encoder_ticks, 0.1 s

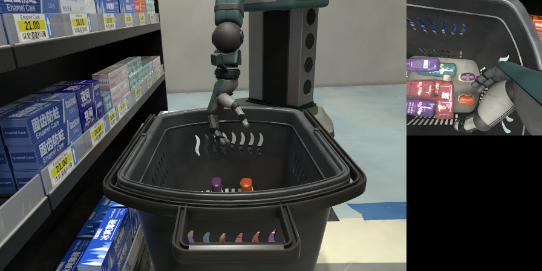R joints -31 72 86 13 114, 538 315 364, 5 67 -74, 18 -74 -65, 67, tips 15 6 125, 21 89 126, 4 88 126. Torso joints 351. Camera 1119 862 648, -62 -71 -34, -74 67 -5
1696,2866,3021,2193,3350,67,15,6,125,21,89,126,4,88,126,351

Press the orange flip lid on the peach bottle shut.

1707,2785,3065,2231,3339,87,15,-4,125,21,98,126,4,98,126,351
